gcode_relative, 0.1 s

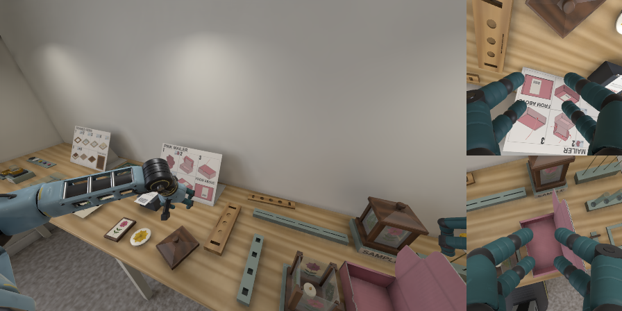R 456 -328 1213, 46 -12 -88, -24 -97 0, 22, tips 19 -19 131, 19 19 131, -19 19 131, -19 -19 131. L 460 369 1071, 40 14 -90, -35 94 -1, 41, tips 19 29 131, 19 -29 131, -19 -29 131, -19 29 131. Base. Head 21 30. Camera 135 35 1522, 81 30 -50, 35 -94 0

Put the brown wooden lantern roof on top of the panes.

T1 G91 G1 X-0.5 Y0.2 Z0.2 A0.0 B0.0 C0.0 S21.5
T2 G91 G1 X-0.4 Y0.1 Z0.1 A0.0 B0.0 C0.0 S41.6
M100 (base) -9.7 12.5 0.1
